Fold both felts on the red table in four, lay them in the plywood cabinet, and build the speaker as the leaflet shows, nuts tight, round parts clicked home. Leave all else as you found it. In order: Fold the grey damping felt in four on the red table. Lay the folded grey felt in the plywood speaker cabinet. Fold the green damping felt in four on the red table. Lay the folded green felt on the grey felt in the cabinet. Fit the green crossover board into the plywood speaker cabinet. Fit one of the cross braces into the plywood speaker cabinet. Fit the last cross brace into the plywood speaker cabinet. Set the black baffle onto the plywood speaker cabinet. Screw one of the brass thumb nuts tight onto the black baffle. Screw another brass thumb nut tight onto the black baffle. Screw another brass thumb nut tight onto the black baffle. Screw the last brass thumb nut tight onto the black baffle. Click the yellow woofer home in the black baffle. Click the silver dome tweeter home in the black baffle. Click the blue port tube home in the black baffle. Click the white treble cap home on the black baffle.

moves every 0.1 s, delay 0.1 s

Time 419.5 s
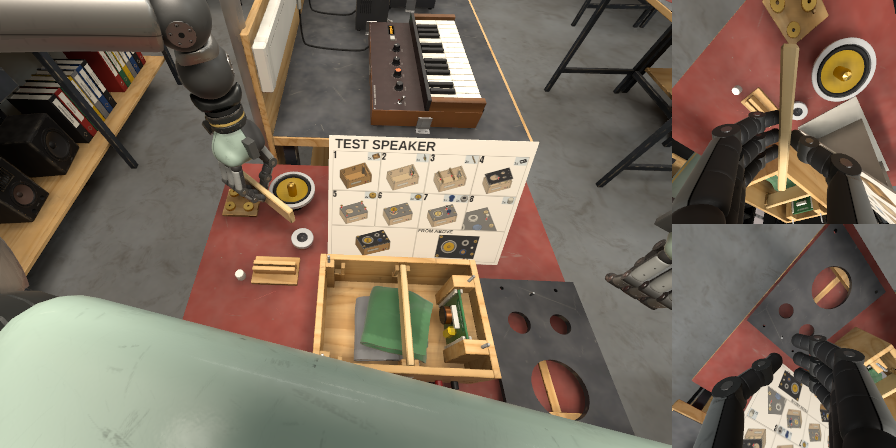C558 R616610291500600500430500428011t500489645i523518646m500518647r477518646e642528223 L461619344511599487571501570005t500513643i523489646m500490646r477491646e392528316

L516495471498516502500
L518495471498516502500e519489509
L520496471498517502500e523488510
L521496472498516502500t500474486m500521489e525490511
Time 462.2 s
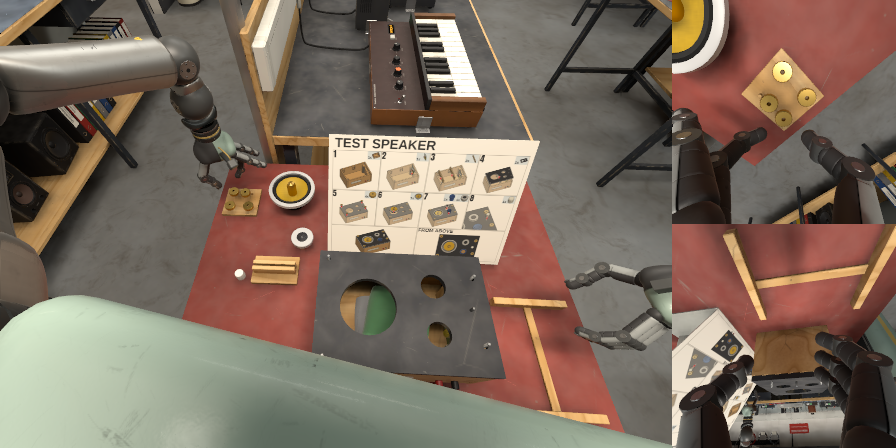C558 R608630285443582507488500401070t500455645i523544647m500543647r477543647e644554207 L429650379500600500424500435039t500529645i523402634m500473646r477398629e393551321

L499506499500485500500i500496496
L500506500500487500500i500497497
L499508500
L500510499500498500500i500496496
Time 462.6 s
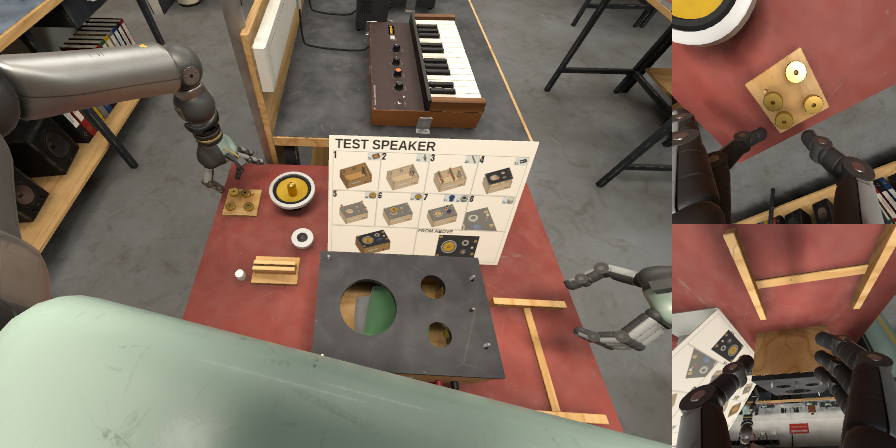C558 R608631285443582507488500401070t500455645i523544647m500543647r477543647e644554207 L429654379500600499440499420039t500529645i523400632m500473646r477398629e394553322

L500508499
L500506499
hold
hold
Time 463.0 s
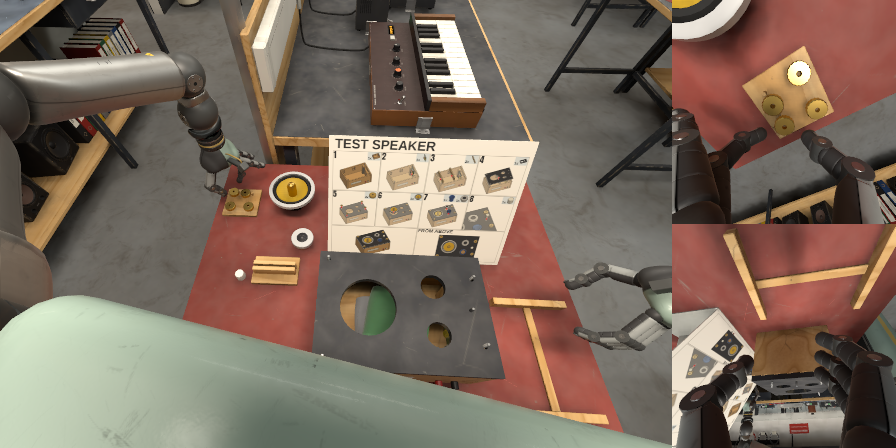C558 R608631285443582507488500401070t500455645i523544647m500543647r477543647e644554207 L429657379500600499440499420039t500529645i523400632m500473646r477398629e395555322

hold
L499499499
hold
L498499499
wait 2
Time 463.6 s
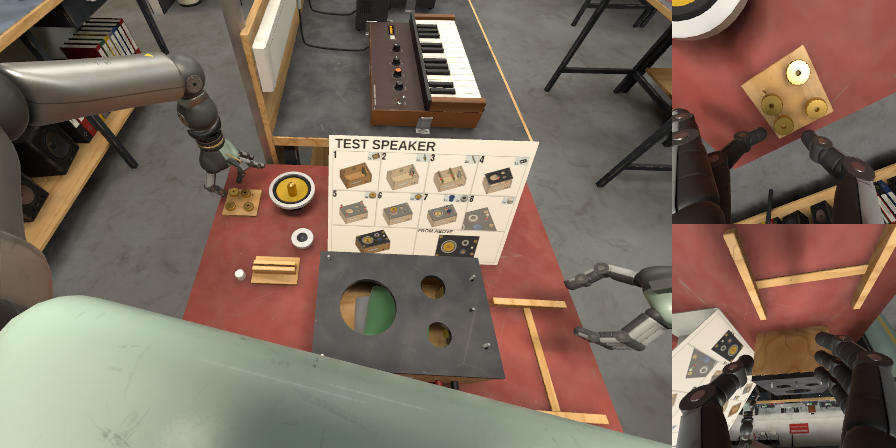C558 R608631285443582507488500401070t500455645i523544647m500543647r477543647e644554207 L428657379500600499440499420039t500529645i523400632m500473646r477398629e395555322

hold
L500502499
L500504498
L500507498
L500508498
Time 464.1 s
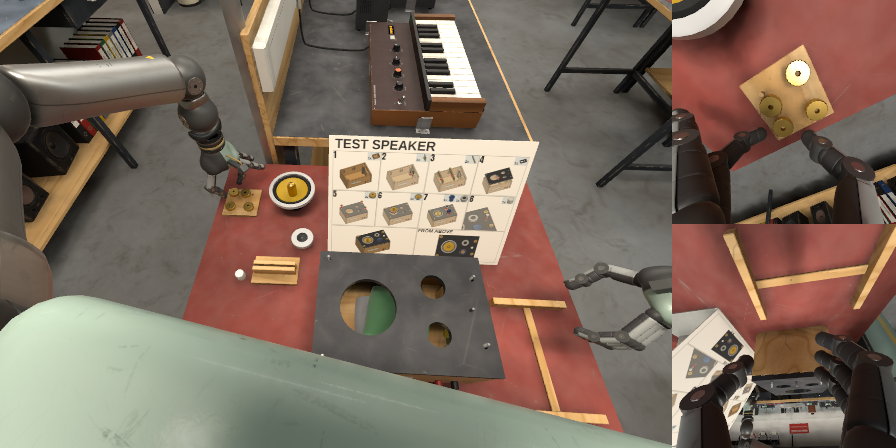C558 R608631285443582507488500401070t500455645i523544647m500543647r477543647e644554207 L429659379500600499440499420039t500529645i523400632m500473646r477398629e395555322

L500508499
L499507499
L499506499
L499505499
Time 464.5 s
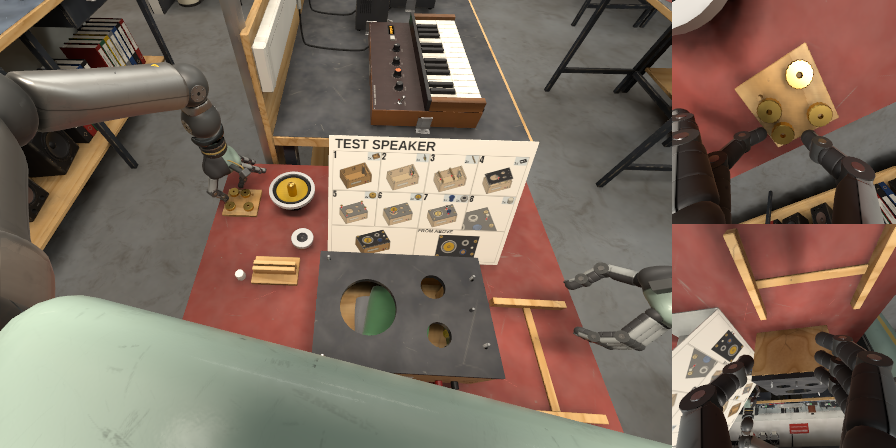C558 R608631285443582507488500401070t500455645i523544647m500543647r477543647e644554207 L428662379500600499440499420039t500529645i523400632m500473646r477398629e396557322

L500504499
L500503499
hold
hold
Lt500496500i500497497m500502501
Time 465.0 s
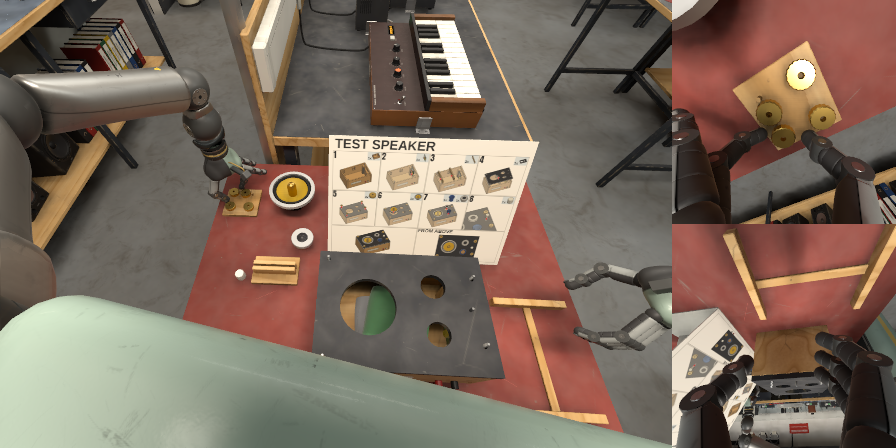C558 R608631285443582507488500401070t500455645i523544647m500543647r477543647e644554207 L429664379500600500440499420038t500529645i523400632m500473646r477398629e396558323

Lt500495500m500504501
Lt500494500
L499502498500500500500t500494500m500505500
Lt500494500m500505500
Lt500494500m500505500
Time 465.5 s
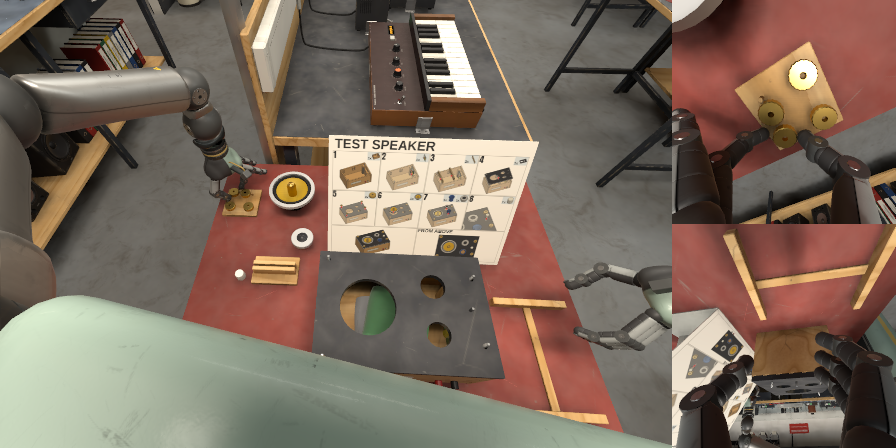C558 R608631285443582507488500401070t500455645i523544647m500543647r477543647e644554207 L429663379500600500440500420030t500524645i523401632m500476647r477398629e396558323

Lt500494500m500505500
L499502499t500494500m500505500
Lt500492497i500498498m500511496r500502502
Lt500485493i500501500m500523490r500505504
Lt500479490i500504503m500532484r500506505
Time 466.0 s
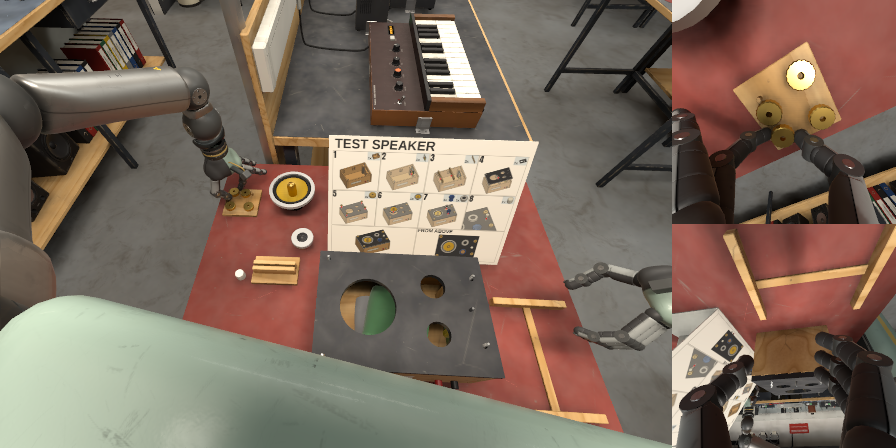C558 R608631285443582507488500401070t500455645i523544647m500543647r477543647e644554207 L429663379500600500440500420023t500520646i523401632m500479647r477398629e396558323

Li500505504m500530486r500506505
Li500504503r500506505
Li500502502m500530486r500507505
Li500502501r500507504
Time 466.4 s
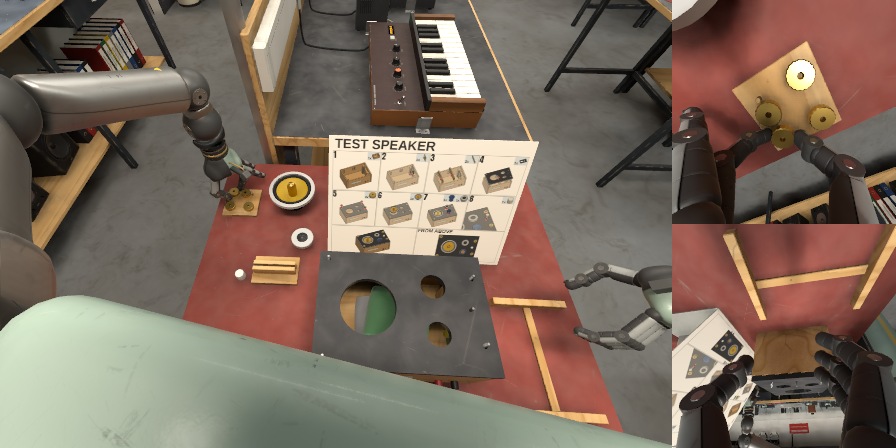C558 R608631285443582507488500401070t500455645i523544647m500543647r477543647e644554207 L429664379500600500440499420020t500519644i523408638m500481646r477405635e396558323

Li500502501r500507504
Lr500507504
Lr500507504
Lr500507504
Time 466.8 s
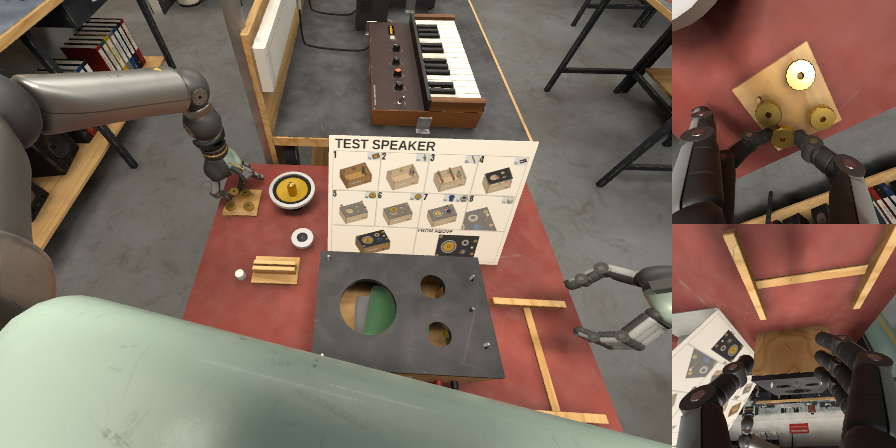C558 R608631285443582507488500401070t500455645i523544647m500543647r477543647e644554207 L429664379500600500440499420020t500519644i523415642m500481646r477413641e396558323

Lr500507503
L499500499
L499499499
L499497499
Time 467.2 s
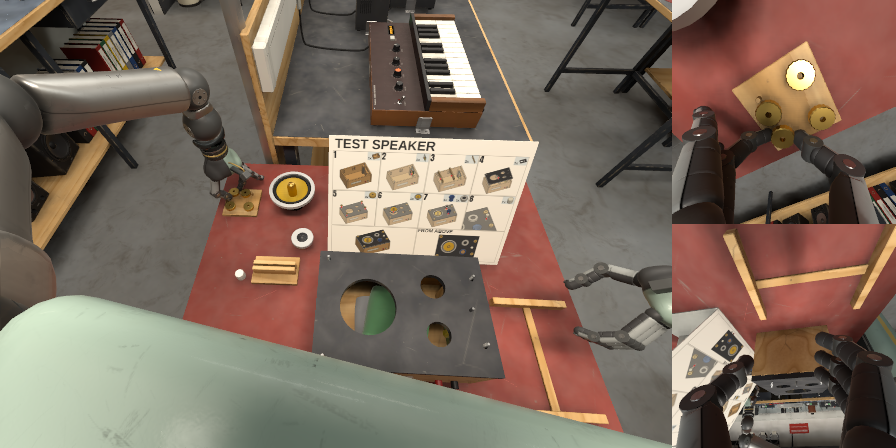C558 R608631285443582507488500401070t500455645i523544647m500543647r477543647e644554207 L429664379500600500440500420020t500519644i523415643m500481646r477422645e396558323

L499494499
L500492499
L500492499
L499491499
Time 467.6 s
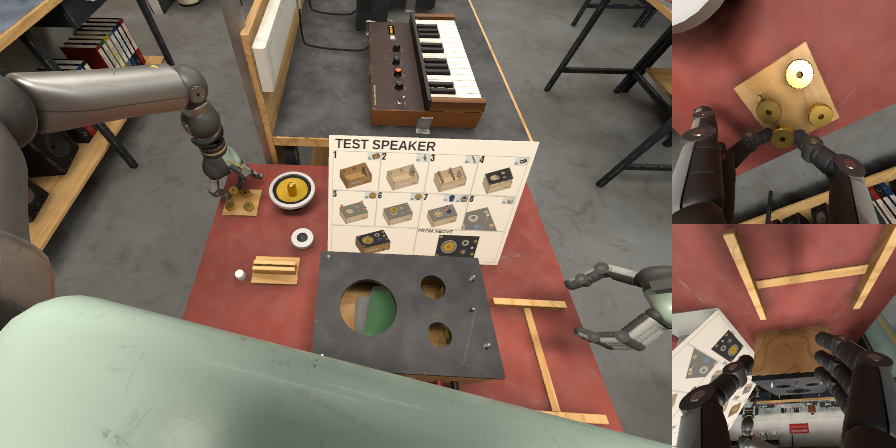C558 R608631285443582507488500401070t500455645i523544647m500543647r477543647e644554207 L429662379500600500440500420020t500519644i523415643m500481646r477423645e395557322

L499490499
L500489498
L500489497
L499490498
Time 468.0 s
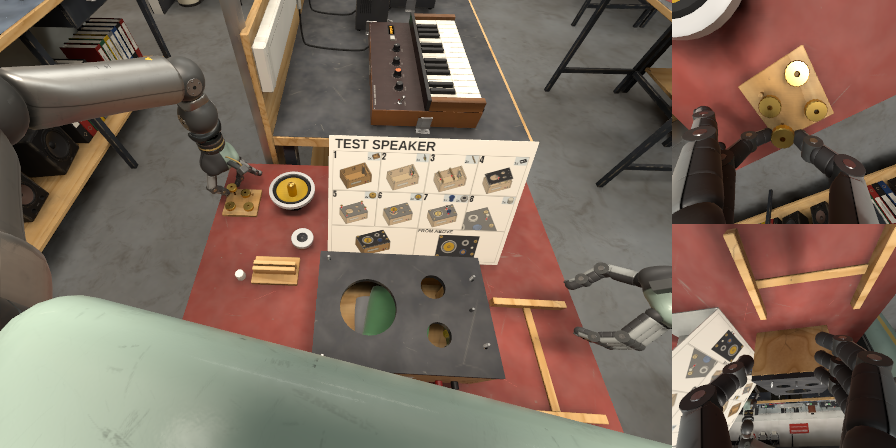C558 R608631285443582507488500401070t500455645i523544647m500543647r477543647e644554207 L429658378500600500440500420020t500519644i523415643m500481646r477423645e394555321

L499493499
hold
hold
hold
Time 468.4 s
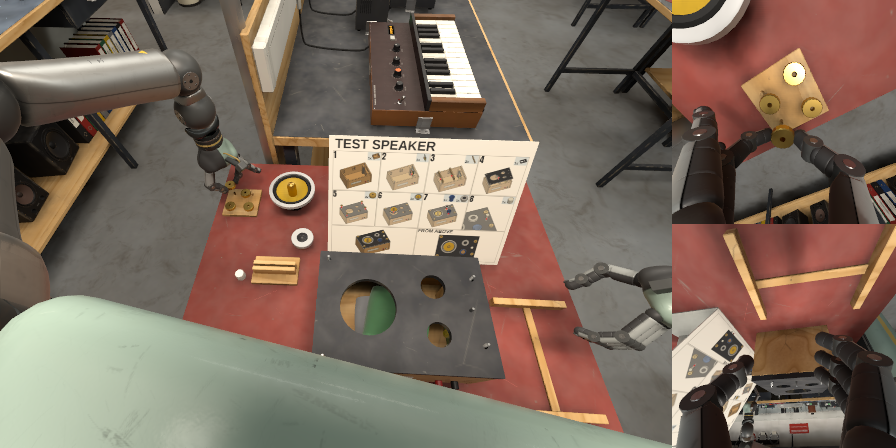C558 R608631285443582507488500401070t500455645i523544647m500543647r477543647e644554207 L428655378500600500440500420020t500519644i523415643m500481646r477423645e393554321

hold
L501492496
L502484493e497490497
L504476490
L507470487e493483495
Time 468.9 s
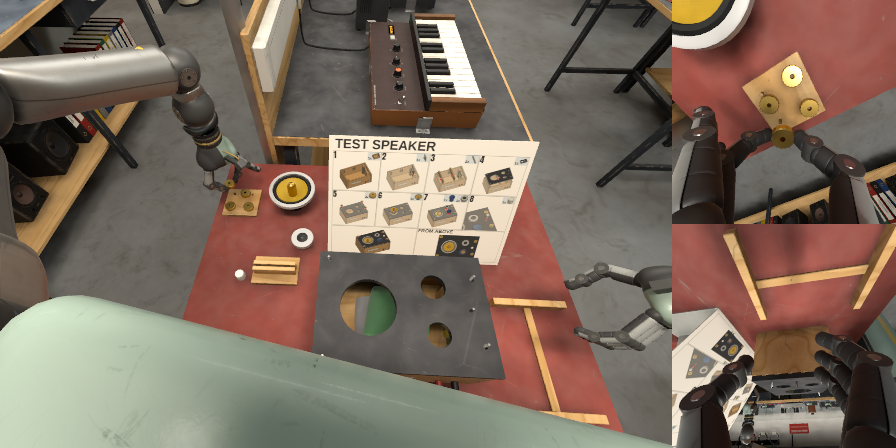C558 R608631285443582507488500401070t500455645i523544647m500543647r477543647e644554207 L429652377500600500440500420020t500519644i523415643m500481646r477423645e392552320

L509469485e496478496
L510472484e499476497
L511475483e498481496
L513477482500501500500e498484496
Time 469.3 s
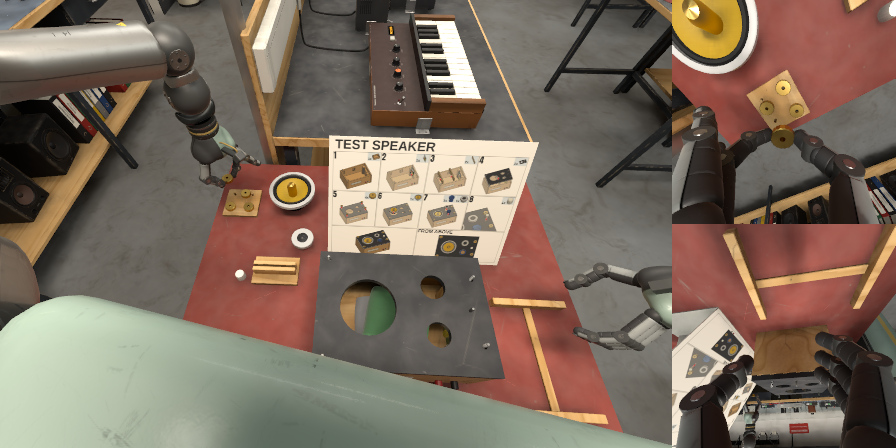C558 R608631285443582507488500401070t500455645i523544647m500543647r477543647e644554207 L433640371500600500440500420020t500519644i523415643m500481646r477423645e390544318

L515479480500502500500e500483497
L517479478500503500500e501486498
L520480476499503500500e504483499
L523481475499503499500e506482500
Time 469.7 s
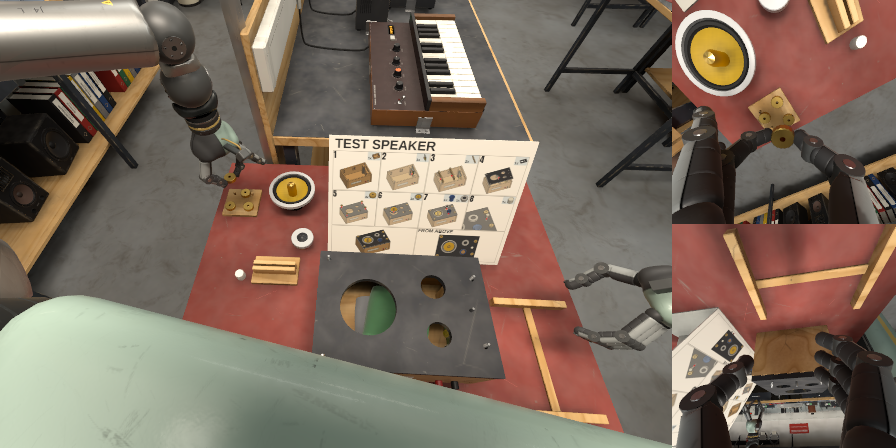C558 R608631285443582507488500401070t500455645i523544647m500543647r477543647e644554207 L440630362499600501438500422020t500519644i523415643m500481646r477423645e388537315

L525482474500503500500e507486502
L527483473500503500500e510484503
L528485472499503500500e513481504
L527487472499503500500e514484505
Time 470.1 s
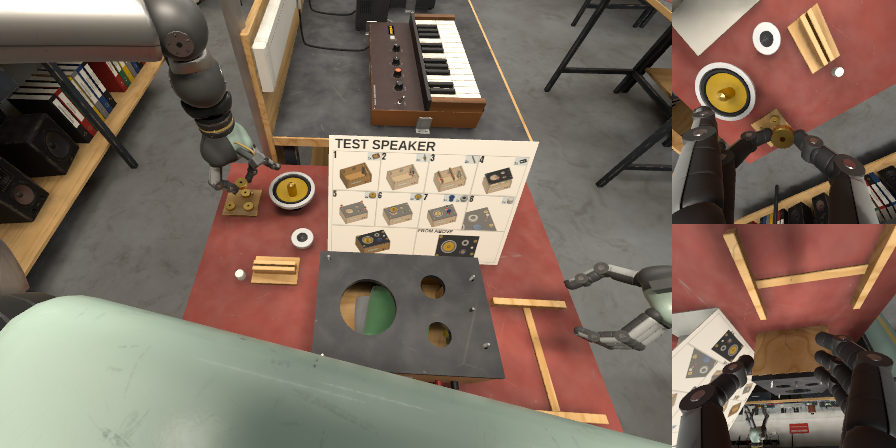C558 R608631285443582507488500401070t500455645i523544647m500543647r477543647e644554207 L451622351500600500434500425020t500519644i523415643m500481646r477423645e391529316

L528490472500503499500e516490507
L528493474500503499500e516492508
L528496474499504499500e519493510
L527498474499504500500
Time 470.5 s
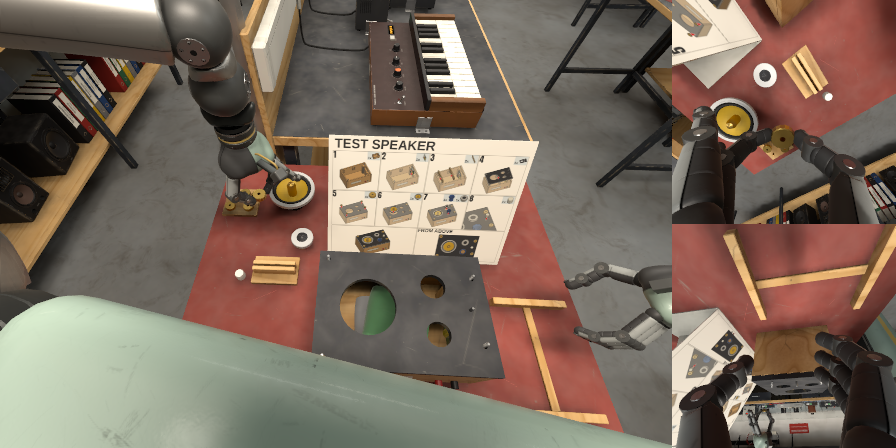C558 R608630285443582507488500401070t500455645i523544647m500543647r477543647e644554207 L463618340500600500431500428020t500519644i523415643m500481646r477423645e397523318

L529499474500503500500
L531500473500503499500
L531501472500503499500
L531501473500504500500e535494512
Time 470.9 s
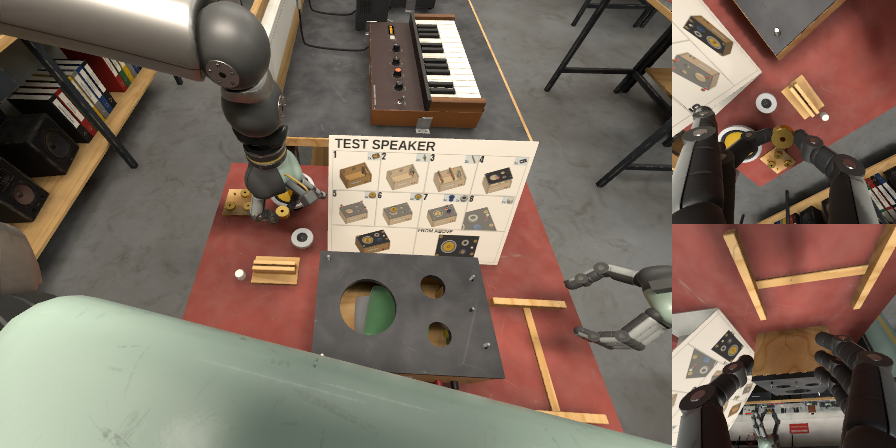C558 R608631285443582507488500401070t500455645i523544647m500543647r477543647e644554207 L476618328500600500427500431020t500519644i523415643m500481646r477423645e408521323

L530501475500504500500e536494511
L527501478499503499500e532496508
L522502481499503499500
L517503485500503499500
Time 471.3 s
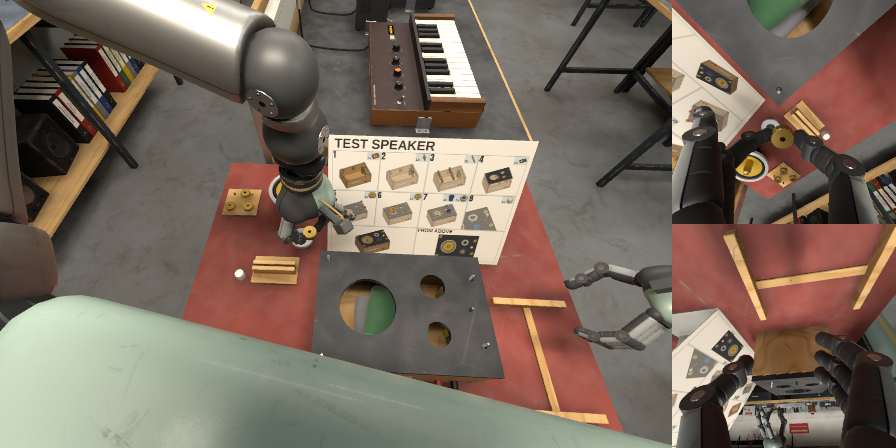C558 R607631285443582507488500401070t500455645i523544647m500543647r477543647e643554207 L490619318499600500424500435020t500519644i523415643m500481646r477423645e423519328

L513505489
L510506493500501500500
L506506495
L503505497
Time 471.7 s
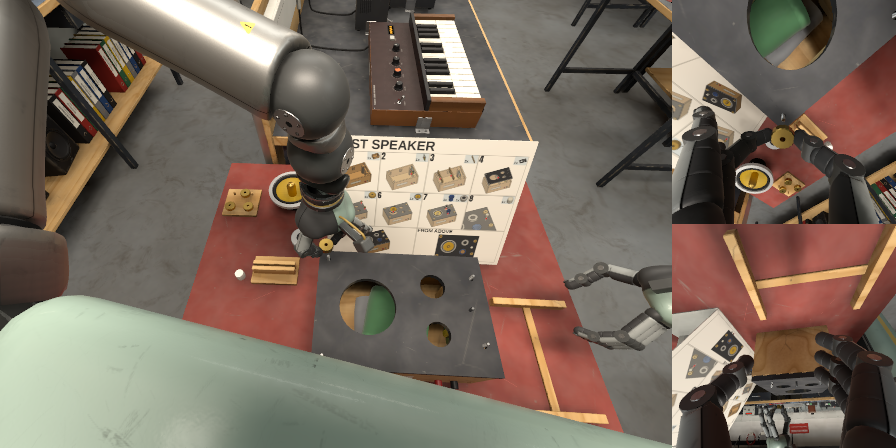C558 R607631285443582507488500401070t500455645i523544647m500543647r477543647e644554207 L496621313500600500422500438020t500519644i523415643m500481646r477423645e432520330

L500502499500500499500
hold
hold
hold
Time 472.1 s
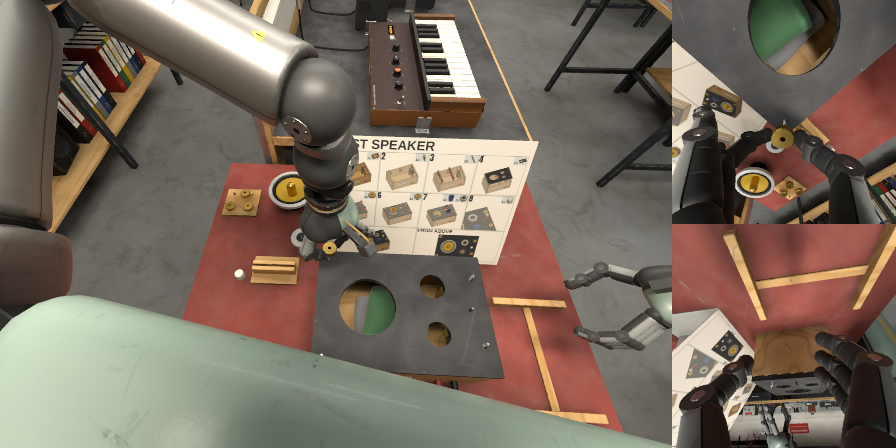C558 R607631285443582507488500401070t500455645i523544647m500543647r477543647e643554207 L497622312500600500421500438020t500519644i523415643m500481646r477423645e433521331

L499501499
L498503499
L498505499
L497506499
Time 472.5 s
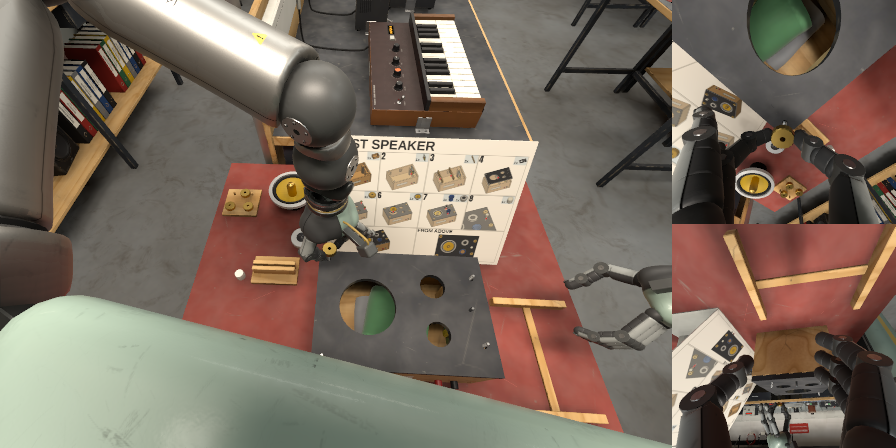C558 R607631285443582507488500401070t500455645i523544647m500543647r477543647e643554207 L497623312500600500422500438020t500519644i523415643m500481646r477423645e433521331

L497506499
L498504499
hold
hold
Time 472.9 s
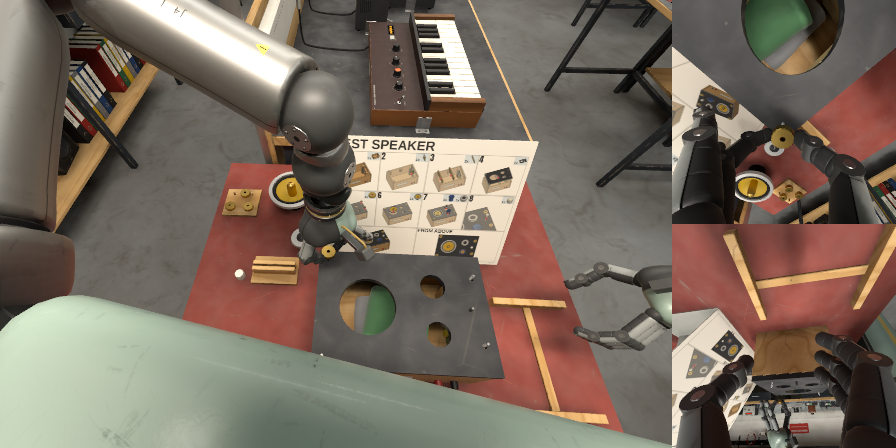C558 R607631285443582507488500401070t500455645i523544647m500543647r477543647e644554207 L497626312500600500422500438020t500519644i523415643m500481646r477423645e433523331

hold
L499500499
L498501499
L498502499
L499503499m500531485
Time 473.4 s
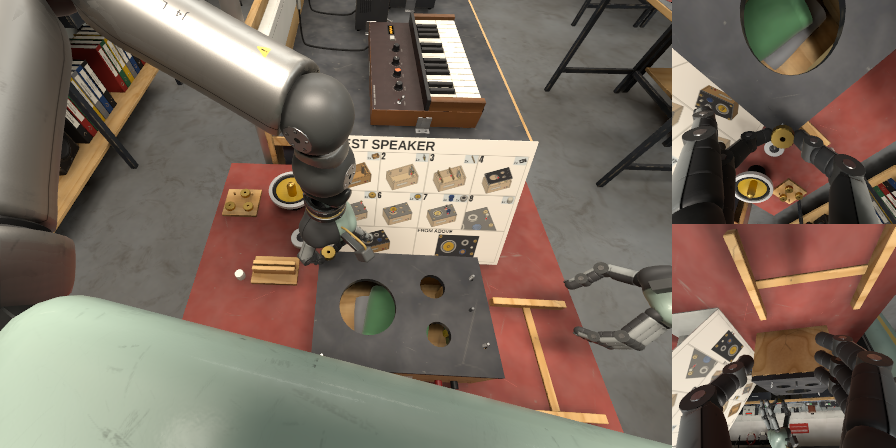C558 R607631285443582507488500401070t500455645i523544647m500543647r477543647e643554207 L497626312500600500422500438020t500519644i523415643m500481646r477423645e433523332

hold
L499501500
hold
L499500499
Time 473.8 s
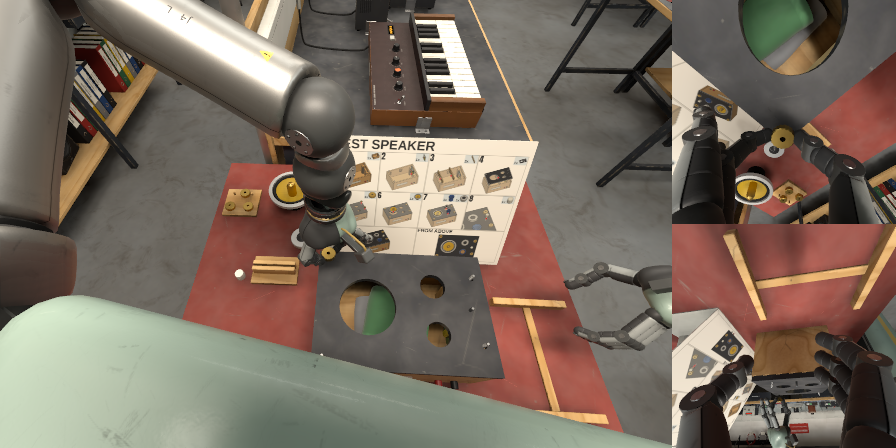C558 R607631285443582507488500401070t500455645i523544647m500543647r477543647e643554207 L497628312500600500422500438020t500519644i523415643m500481646r477423645e434524332

hold
hold
L499500499
hold
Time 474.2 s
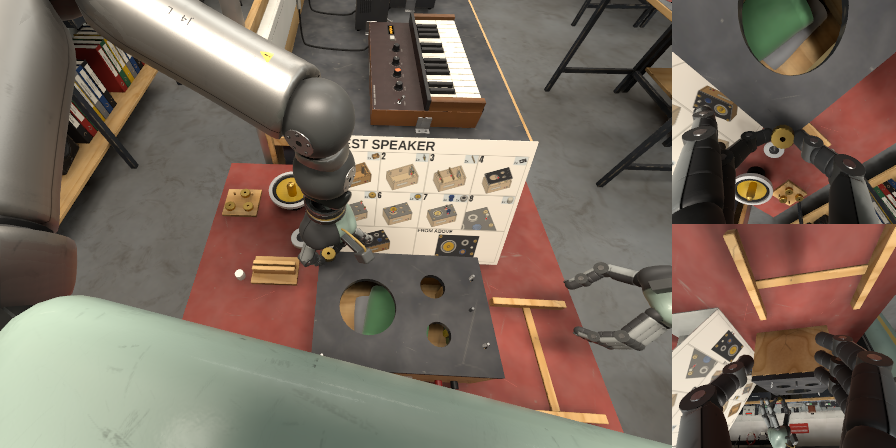C558 R607631285443582507488500401070t500455645i523544647m500543647r477543647e644554207 L497628312500600500422500438020t500519644i523415643m500481646r477423645e434524332

L499501499
hold
hold
L499500499
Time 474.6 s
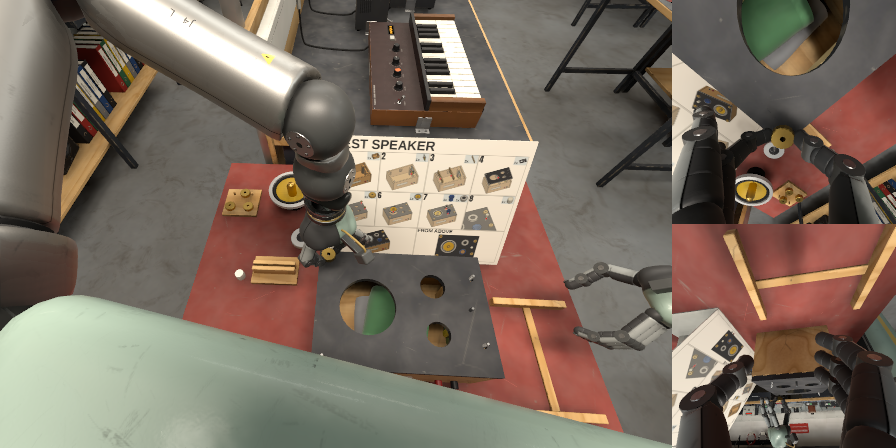C558 R607631285443582507488500401070t500455645i523544647m500543647r477543647e644554207 L497628312500600500422500438020t500519644i523415643m500481646r477423645e434525332

hold
hold
L499500500
L499501499
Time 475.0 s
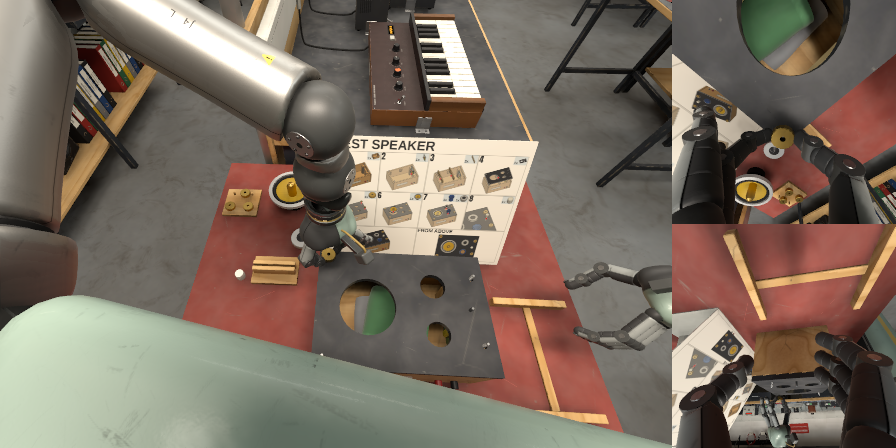C558 R607631285443582507488500401070t500455645i523544647m500543647r477543647e644554207 L497628312500600500422500438020t500519644i523415643m500481646r477423645e434525332

L499501499
L499501499
hold
hold
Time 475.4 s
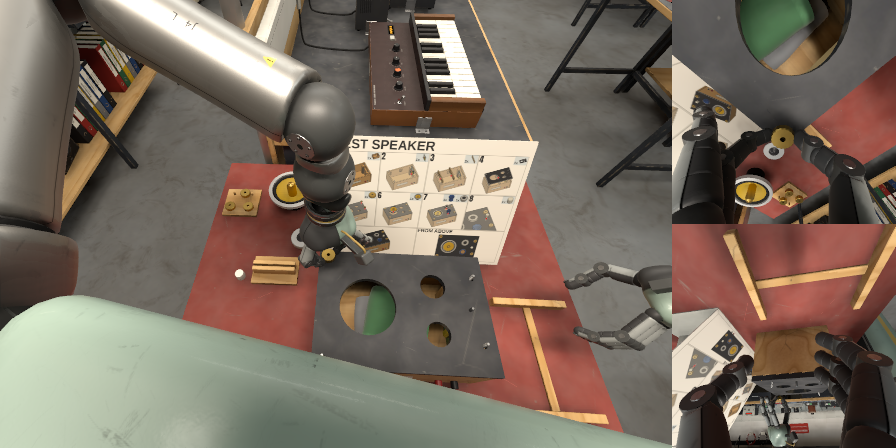C558 R607631285443582507488500401070t500455645i523544647m500543647r477543647e644554207 L497629312500600500422500438020t500519644i523415643m500481646r477423645e434525332

hold
L499500499
hold
L500501499
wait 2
L499501499500510500500
L499501499500521500500e503497499
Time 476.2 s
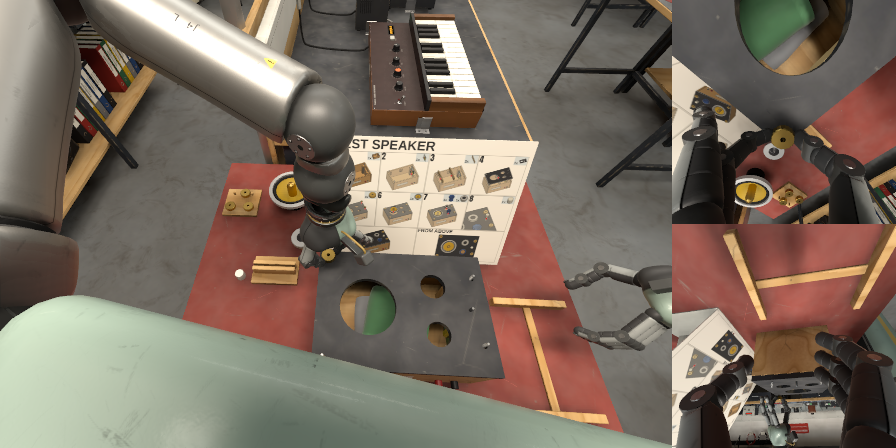C558 R608631285443582507488500401070t500455645i523544647m500543647r477543647e644554207 L497629312500600500422500438020t500519644i523415643m500481646r477423645e434526333

L500501499500532500500
L500501499500542500500
L500501499500546500500e504495499
L499501499500547500500
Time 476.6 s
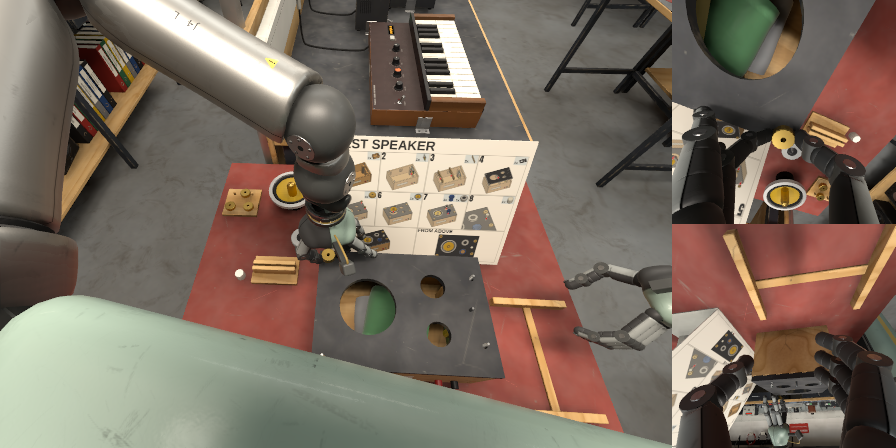C558 R608631285443582507488500401070t500455645i523544647m500543647r477543647e644554207 L497629312500600500402500478020t500519644i523415643m500481646r477423645e435524332

L500501499499547500500
L500501499499547500500e503495498
L499501499500547500500
L499501498500547500500
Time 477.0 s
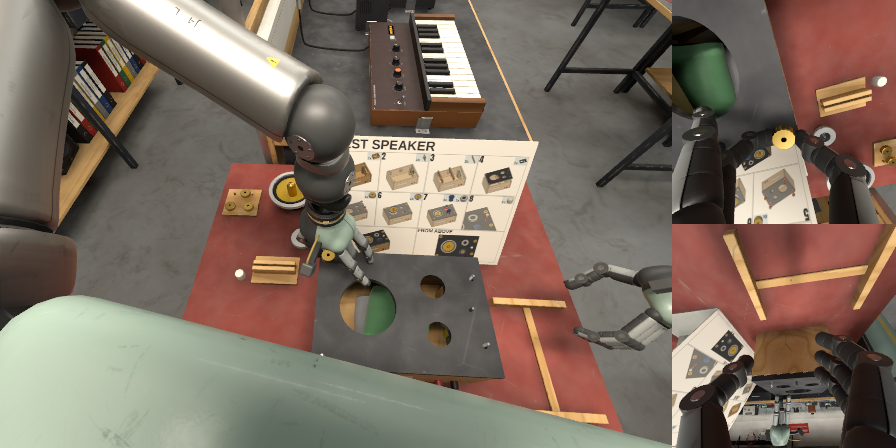C558 R608631285443582507488500401070t500455645i523544647m500543647r477543647e644554207 L497629312500600500411500546020t500519644i523415643m500482645r477423645e436521331

L500501498500547500500e504495499
L500501498499547500500
L499501498499546500500
L499501498500547500500e504494498
